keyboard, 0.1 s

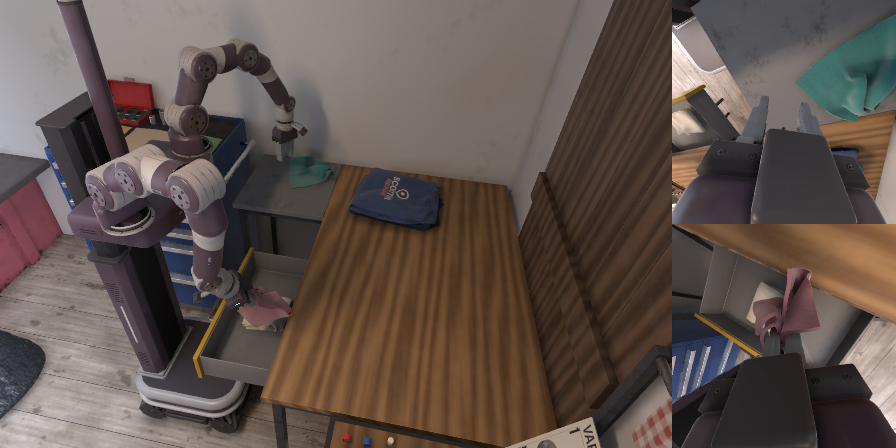R -212 951 806, 34 85 40, 42 24 -87, 10. L -180 894 1515, -4 100 -4, 66 6 75, 43. Base. Camera 1865, 2 64 77, 100 -3 0

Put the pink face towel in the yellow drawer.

R> a2 f4 w3 i2 e2 j3 x4
